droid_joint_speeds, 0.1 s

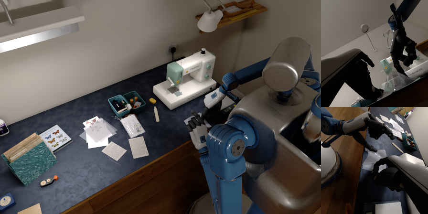R joints 75 60 -106 125 63 -48 7, 503 -204 35, -9 -21 -97, 41 88 -23, 0, tips 46 111 134, 40 156 172, 8 57 91, -14 53 84, -31 54 77. L joints -24 4 -30 105 16 41 -27, 519 -22 76, 97 -21 -15, -14 2 -99, 68, tips 21 -5 177, 21 -127 178, 9 -62 106, -14 -57 94, -30 -55 84. Torso joints 381. Camera -285 831 1328, 57 -42 -70, -57 -82 3

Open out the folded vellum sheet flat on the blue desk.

[0.01, 0.04, 0.00, -0.01, 0.04, 0.02, -0.07, 1.00, 0.000, 0.000, 0.000, 0.000, 0.000, 0.000, 0.000, 0.000, 0.000, 0.000, 0.000, 0.000, 0.000, 0.000, 0.000, 0.00, 0.00, 0.00, 0.00, 0.00, 0.00, 0.00, 0.47, 0.000, 0.000, 0.000, 0.000, 0.000, 0.000, 0.000, 0.000, 0.000, 0.000, 0.000, 0.000, 0.000, 0.000, 0.000, 0.000]
